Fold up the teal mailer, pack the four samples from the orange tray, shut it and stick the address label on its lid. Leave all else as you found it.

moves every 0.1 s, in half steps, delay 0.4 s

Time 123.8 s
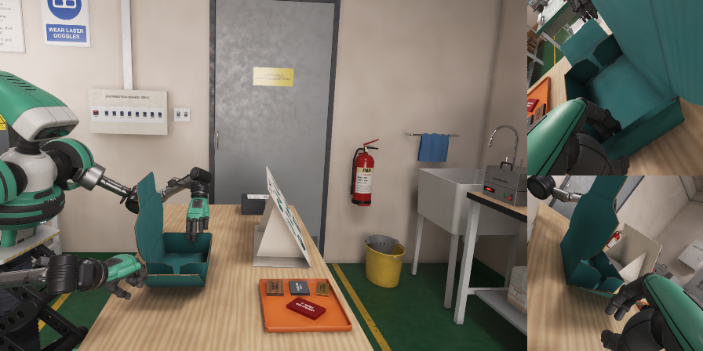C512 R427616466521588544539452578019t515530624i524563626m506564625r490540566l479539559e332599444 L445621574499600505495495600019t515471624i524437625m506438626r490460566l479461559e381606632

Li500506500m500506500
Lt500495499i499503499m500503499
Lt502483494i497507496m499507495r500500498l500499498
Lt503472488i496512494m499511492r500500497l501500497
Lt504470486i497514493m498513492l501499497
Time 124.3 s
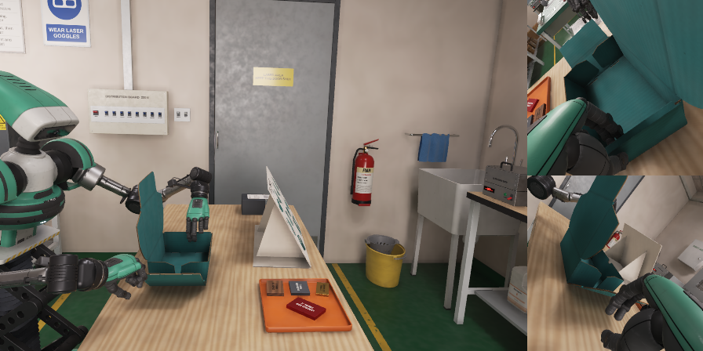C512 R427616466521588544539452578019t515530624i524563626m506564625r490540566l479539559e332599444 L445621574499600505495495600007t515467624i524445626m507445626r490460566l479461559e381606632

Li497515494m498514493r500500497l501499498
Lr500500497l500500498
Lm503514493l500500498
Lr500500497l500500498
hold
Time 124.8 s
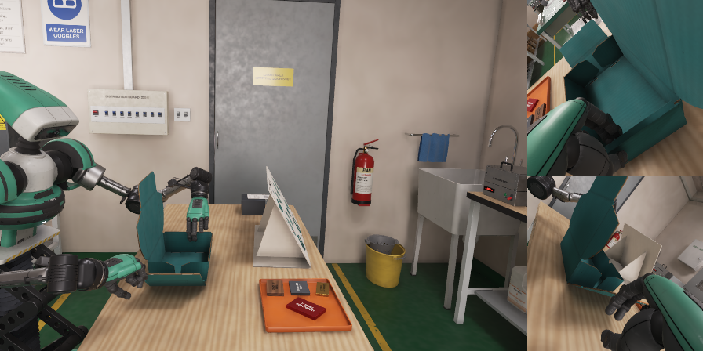C512 R427616466521588544539452578019t515530624i524563626m506564625r490540566l479539559e332599444 L445621574499600505495495600004t515465624i524446625m504446625r491460563l479460556e381606632

Lt504471487r499500497l500499498
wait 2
L500502500t502476491i499512495m504511494r500499499l500499498
L500508500t502480493i500510496m504510495
L500514500t501483494i500509496m503508496r500499499
L498518500t500484495i499508497m501506497r500499499
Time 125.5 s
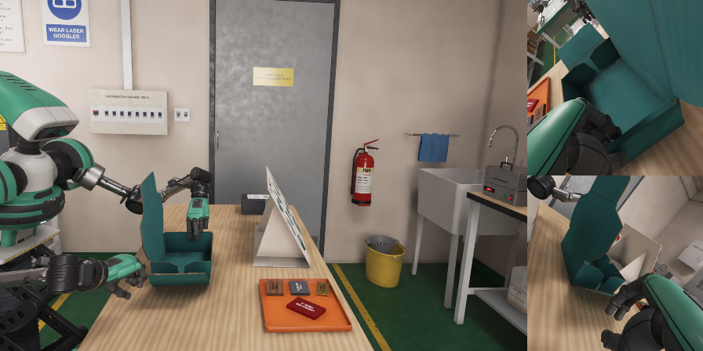C512 R427616466521588544539452578019t515530624i524563626m506564625r490540566l479539559e332599444 L445621574499600505496495600004t514465624i522446625m501447625r490460558l478459552e381606632

L496524500t499485495i498507497m501505497
L498528502t499486496i498506498m501504498r500498499
L498532502t499487496i499505498m500503499
L498532502m500502500
L498528502
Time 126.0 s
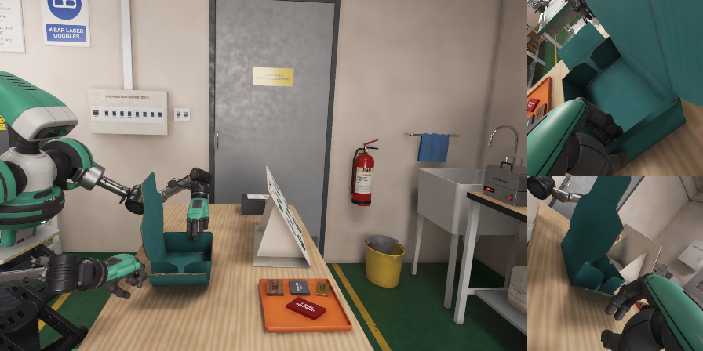C512 R427616466521588544539452578019t515530624i524563626m506564625r490540566l479539559e332599444 L446622574500600505495495600004t515466624i524447625m506448625r490459557l478458551e381606632

L498526502t501488496
L498528502
L500530502t502488497
L500530502
L500534502t503488497m499504498
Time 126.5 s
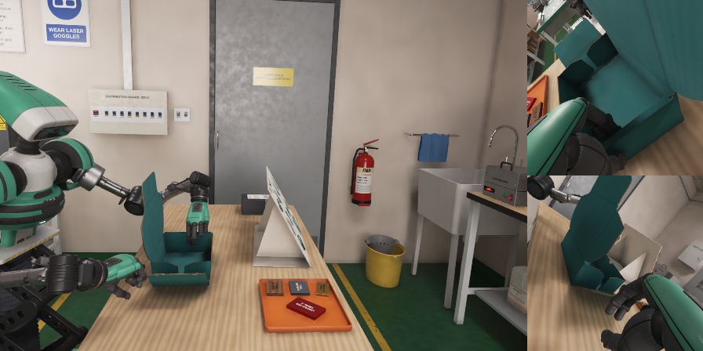C512 R427616466521588544539452578019t515530624i524563626m506564625r490540566l479539559e332599444 L445625574500600505495495600005t513467624i524447625m507447625r490457556l478458551e380607632

L498536502
L498538504
hold
hold
hold
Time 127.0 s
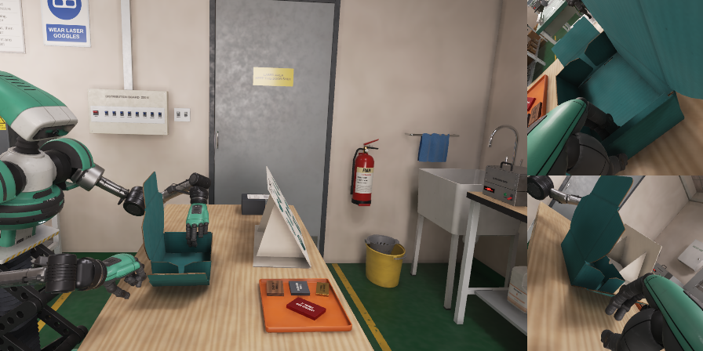C512 R427615466521587544539452578019t515530624i524563626m506564625r490540566l479539559e332599444 L445627574501600505495495600005t514468624i524447625m506448624r490457554l478458550e380608632

L502500502500500504500
L500496504
hold
L496498502500500502500
hold
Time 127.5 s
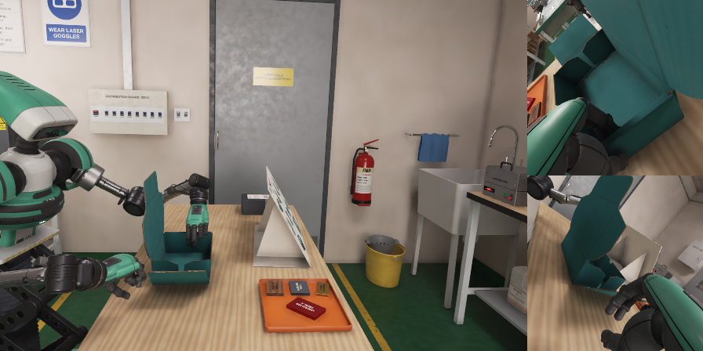C512 R427616466521587544539452578019t515530624i524563626m506564625r490540566l479539559e332599444 L445627574501600505496495600005t514468624i524448625m506448624r490457553l478458550e380608632

hold
hold
hold
B501499501
B501497503
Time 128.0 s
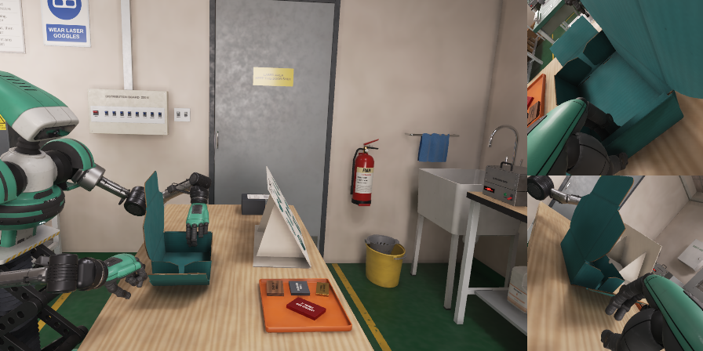C512 R427616466521588544539452578019t515530624i524563626m506564625r490540566l479539559e332599444 L445626574500600506496494600005t515467624i524447625m506447625r490457555l478458551e380608632

L500500500500502500500 B501495504
B502494506
L496500500500504500500 B503492507
B503491509
L498502500500504502500t501488497m500505498 B503489509
L496500500500504502500 B504488511
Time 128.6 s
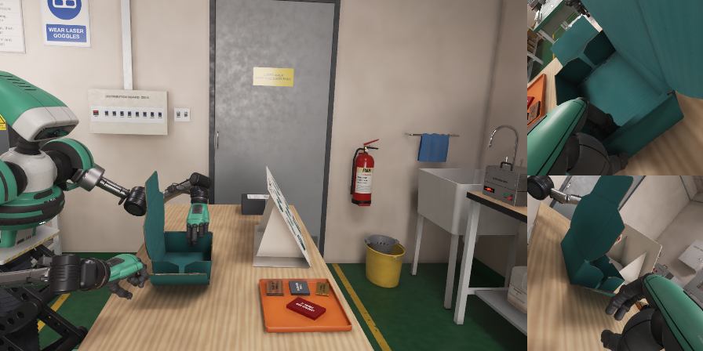C512 R428616466521588544539452578019t515530624i524563626m506564625r490540566l479539559e333599443 L445626574500600506496494600005t515467624i524447625m506447625r490457555l478458551e380607632

L496500500500506500500 B504487512
L496500502500506500500 B504486513
B505485513
L496500502500506502500 B506484514
L496500500500506502500 B506484515
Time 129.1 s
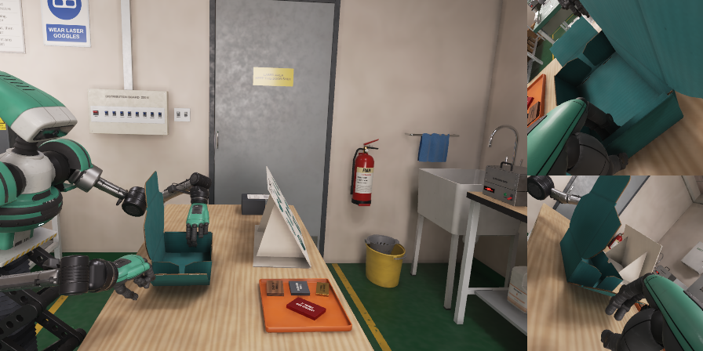C512 R432616465519588544536452580019t515530624i524563626m506564625r490540566l479539559e337599440 L445626574500600506496494600005t515467625i524447625m506448625r490457555l478458551e379607629

L496500502500506500500 B505483516
L494500502498506500500 B505483516
L494500502498506500500 B505483516
L496500502500506502500 B506483515
L498500502500506502500 B506483515
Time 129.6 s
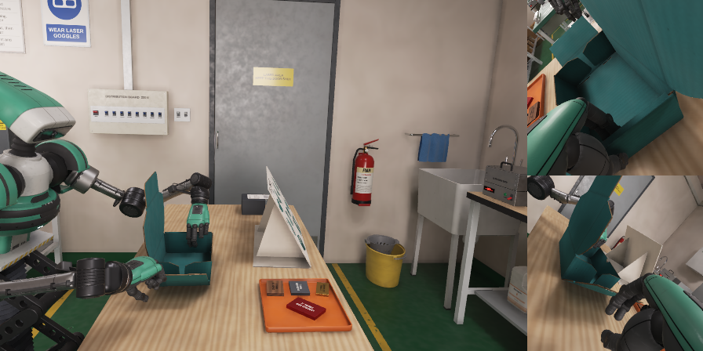C512 R439616464517588545532452581019t515530624i524563626m506564625r490540566l479539559e345599434 L446626574500600507496493600005t514468625i524447625m507448625r490457555l478458551e377607626

L496500502500506500500 B506484515
L496500502500506500500 B505484515
L496500504500506500500 B505485514
L496498502500506502500 B504485513
L496500500500506500500 B504487513
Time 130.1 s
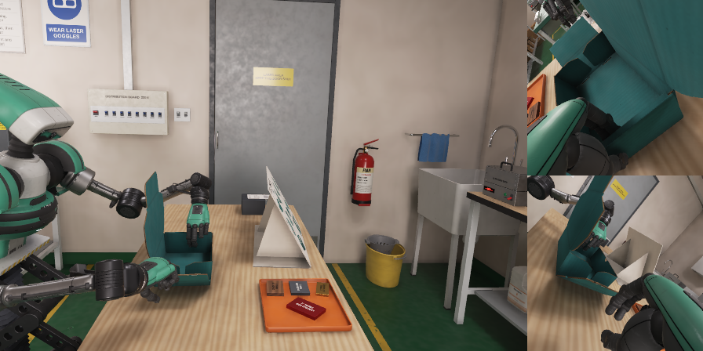C512 R445616463515588546528452583019t515530624i524563626m506564625r490540566l479539559e354599428 L446626573500600506496494600005t515468625i524447625m507448625r490457555l478458551e376607621

L496500502500504500500 B504487512
L496500502500504500500 B504489510
L498500502500504502500 B503490509
L498498500 B503492508
L498498502500502500500 B503493507
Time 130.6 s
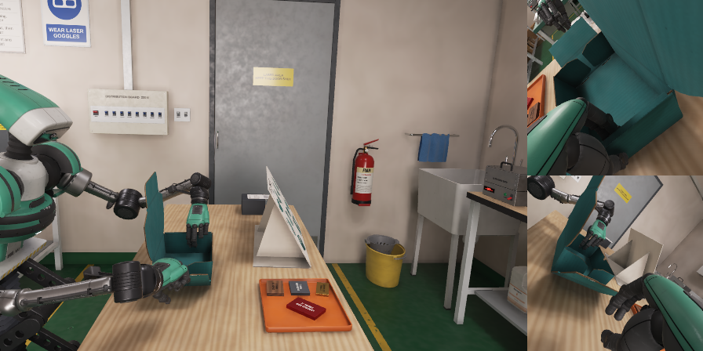C512 R452616462512587547524452584019t515530624i524563626m506564625r490540566l479539559e362599423 L446626573500600506496494600005t515467625i524446625m507448625r490457555l478458551e374607618

L498500502498502500500t502488496m499505497 B502494505
hold
B500498502
hold
hold
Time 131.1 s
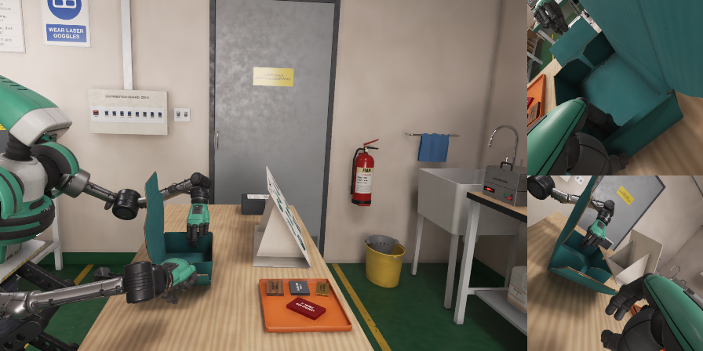C512 R456616462511588547521452585019t515530624i524563626m506564625r490540566l479539559e367599421 L446626573500600507496493600005t515468625i524447625m507448625r490457555l478458551e374606615

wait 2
L500504500
L500510500
L500516500
L500520500
L500524502
